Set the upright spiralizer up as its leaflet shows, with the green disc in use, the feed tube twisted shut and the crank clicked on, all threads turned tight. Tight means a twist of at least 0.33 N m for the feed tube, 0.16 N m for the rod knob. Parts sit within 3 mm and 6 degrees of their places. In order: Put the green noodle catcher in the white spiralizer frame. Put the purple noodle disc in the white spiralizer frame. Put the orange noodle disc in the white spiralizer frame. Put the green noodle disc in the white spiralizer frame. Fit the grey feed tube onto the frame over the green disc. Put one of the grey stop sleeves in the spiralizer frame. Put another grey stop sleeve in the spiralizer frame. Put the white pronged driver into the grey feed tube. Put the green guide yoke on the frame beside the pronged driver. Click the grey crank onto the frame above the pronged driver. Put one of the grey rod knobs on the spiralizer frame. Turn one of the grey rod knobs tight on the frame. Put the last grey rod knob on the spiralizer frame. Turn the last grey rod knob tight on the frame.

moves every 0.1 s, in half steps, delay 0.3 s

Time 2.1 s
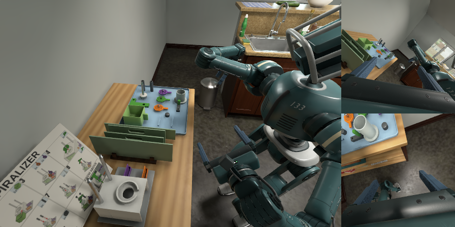C542 R581649504460592494512512599110e544593459 L537602338481510598589459521110e603646286

hold
R500496500 L500496500
R500484500e500484500 L500484500e500484500
R500470500e500468500 L500470500e500468500
R500456500e500458500 L500456500e500456500
R500448500e500452498 L500448500e498452500
R500444500e502450498 L500446500e496448499
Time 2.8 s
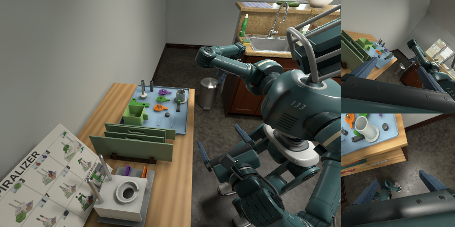C542 R581645504460592494512512599110e544589459 L537597338481510598589459521110e603643286

R500452500e500456500 L500454500e498454500
R500458500e500458500 L500456500e500456500
R500462500e500458502 L500458500e500458500
R500458500e500456500 L500458500e500458500
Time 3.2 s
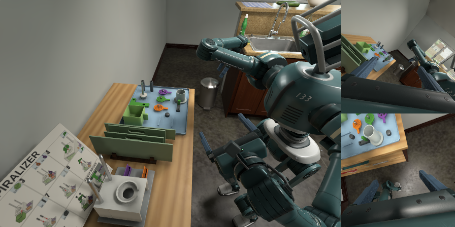C542 R581634504461592494512512599110e545579459 L537586338481511598589459521110e602632286

R500458500e500458500 L500460500e500458500
R500460500e500458500 L500460500e500460500
R500468500e500462502 L500468500e504464499
R500480500e498472502 L500480500e504476501
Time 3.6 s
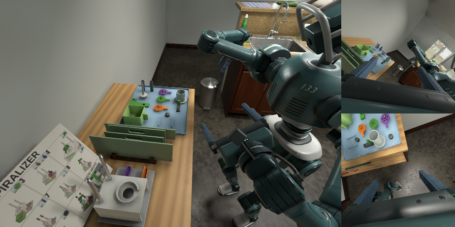C542 R581626504460592494512512599110e545570459 L537578338481511598589459521110e602623286

hold
hold
hold
hold
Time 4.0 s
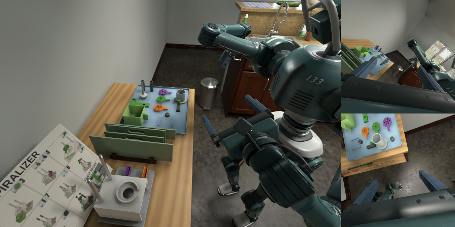C542 R581621504460592494512512599110e544564459 L537573338481510598588459521110e603618286

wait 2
R500498502
R503496504502502498500
R505492505503504495500
R505488507505504495500
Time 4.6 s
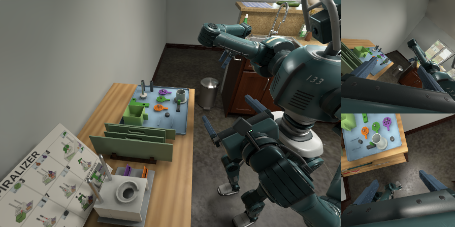C542 R581621504460592494512512599110e544564459 L537574338481510598589459521110e603618286

R508484511507504495500e495512495
R508480513507506493500e495518495
R508476513509508491500e494520489
R508470513511508490500e494516485
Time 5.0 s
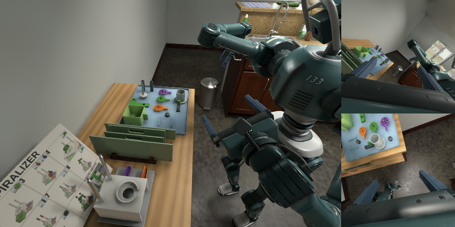C542 R582619505463593497515509599110e544566458 L537573338481510598589459521110e603618286

R510466513513510490500e494518485
R510464515514510488500e496520484
R508460513516512488500e498524484
R506454511516512488500e493526479
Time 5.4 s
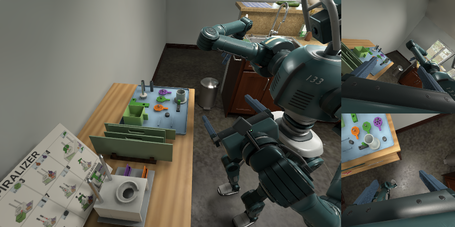C542 R583613508469595506521500598110e543569455 L537573338481510598589459521110e603618286

R503450508518514487500e497528480
R503446506520514487500e495532478
R500442500525514488500e497536478
R495440495525514490500e499534478
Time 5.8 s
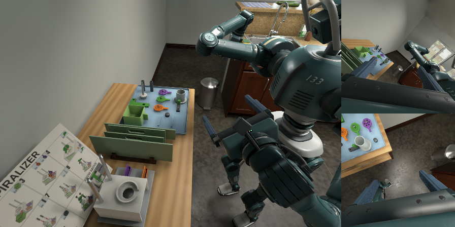C542 R585603510481596523530484594110e542575451 L537573338481511598589459521110e603618286

R492438489527516490500e500538474
R488438484529516492500e502540471
R484438474531514492500e504546473
R481438466531514494500e504550469
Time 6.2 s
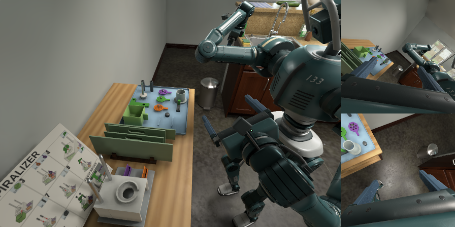C542 R585591509490592539537467587110e541583446 L537574338481511598589459521110e603618286

R476440459532514498500e506548473
R475444451534512499500e510548472
R474450443536510501500e514552470
R471456435537508503500e518554467
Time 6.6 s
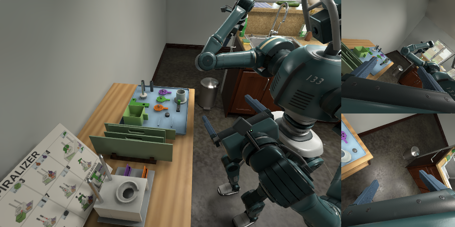C542 R581578503501580560544446572110e542593440 L537573338481511598589459521110e603618286

R471462425537506505500e520558469
R473468419537504507500
R479474418539504503500e526556480
R493472420542512482500e520560511
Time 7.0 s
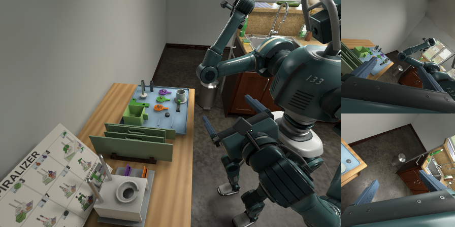C542 R575568490504561579550430551110e546605433 L537573338481511598589459521110e603618286

R512466428546530451500e511558561
R523466436541552430500e504544598
R534472437527574430500e500526619
R542482425518588455500e498502615
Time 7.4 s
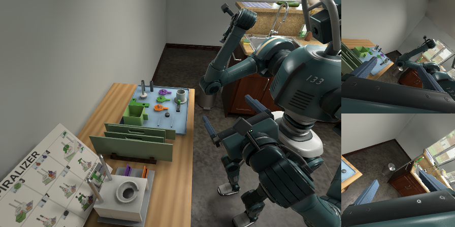C542 R572561472513533594546414523110e550617436 L537573338481510598589459521110e603618286

R552496410526590500500e497486593
R561512399547580544500e493474564
R562528396568568571500e489464538
R557542399582560579500e487460524
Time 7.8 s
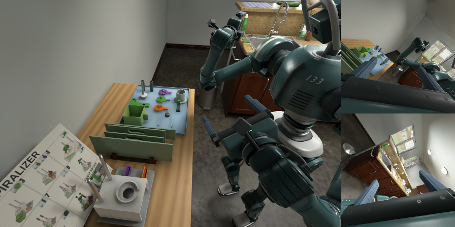C542 R579557456568500574512401488110e550620458 L537574338481511598589459521110e603618286

R546550407583558577500e486458518
R535556414583558573500e488462512
R521560418580562568500e489464512
R509564420575566562500e491466511
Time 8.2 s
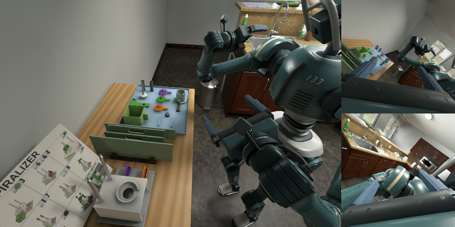C542 R591564435591513538537437432110e547612463 L537573338481510598589459521110e603618286

R496566426571570559500e492464513
R484566431566572555500e492464515
R473564437559576550500e494462517
R464560442555578547500e496466515
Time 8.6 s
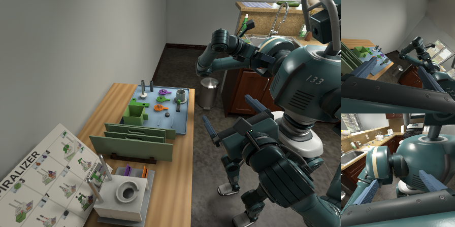C542 R595578418590542514514503401110e545605465 L537573338481510598589459521110e603618286

R454556448548578544500e497470508
R447552453542578541500e497468510
R442546460536578537500e498468514
R439538466529576534500e498472514
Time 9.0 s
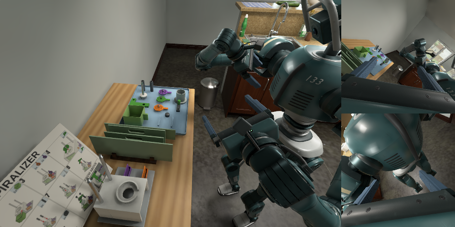C542 R589592405572570495455541421110e544598467 L537573338481511598589459521110e603618286

R437532470523574533500e499472510
R436526475518572530500e501472508
R434520479514568528500e500476512
R435516485508564527500e501480510
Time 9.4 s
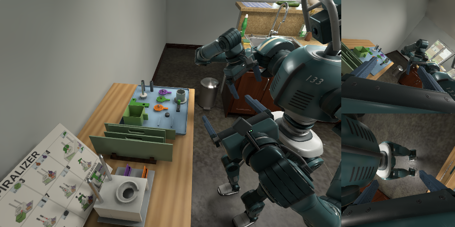C542 R576601397544588483412538470110e544592469 L537573338481511598589459521110e603618286

R438510486503562524500
R440504490501558522500
R445504494499552520500
R449498493497548521500
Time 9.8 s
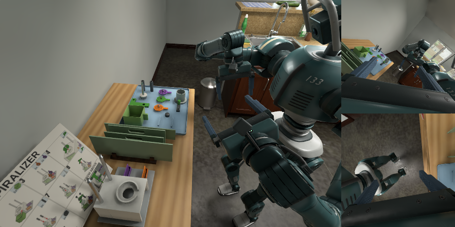C542 R562605393514596477404519520110e544588471 L537573338481511598588459521110e603618286

R453496494495544519500
R457494496494538517500
R462492499494534513500
R465492499493530511500e503484506
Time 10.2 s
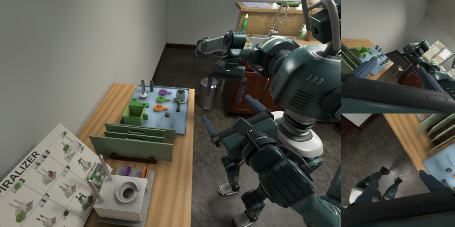C542 R550606392490596475416505555110e544584472 L537573338481510598589459521110e603618286

R470492500493524511500
R476494501493520511500
R482494500493516509500
R486496500495512505500
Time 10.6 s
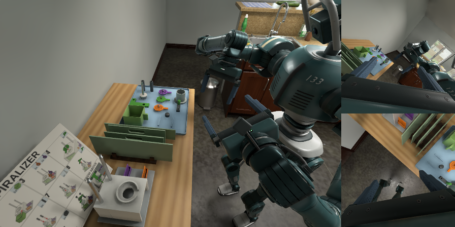C542 R542604392474593475432501573110e545582473 L537574338481511598589459521110e602619286

R490496499498508502500
R496498499500504502500
hold
R500500500
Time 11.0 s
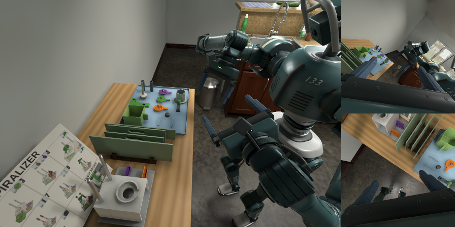C542 R538603392467591475440500580110e545581474 L537573338481511598589459521110e602619286

hold
hold
B502501501
B509504504
B520508510
